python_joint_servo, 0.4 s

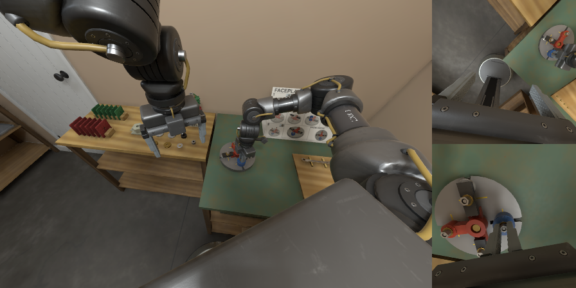R joints 85 46 -109 108 -69 -10 64, 460 -326 64, 0 0 -100, -100 6 0, 13. L joints 138 -5 -106 106 -55 40 -153, 384 -45 389, 0 0 -100, 0 -100 0, 110. Torso joints 782. Base. Camera 122 -31 674, 60 -26 -76, -40 -92 0
right.servo_j([1.492, 0.809, -1.907, 1.890, -1.212, -0.172, 1.116])
right.gripper.move(0.013)
left.servo_j([2.408, -0.088, -1.852, 1.847, -0.954, 0.700, -2.671])
left.gripper.move(0.110)
torso.move(0.782)
base.move(0.000, 0.000, 0.000)

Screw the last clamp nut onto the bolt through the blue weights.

right.servo_j([1.450, 0.818, -1.836, 1.880, -1.258, -0.182, 1.918])
right.gripper.move(0.010)
left.servo_j([2.409, -0.090, -1.852, 1.846, -0.955, 0.700, -2.670])
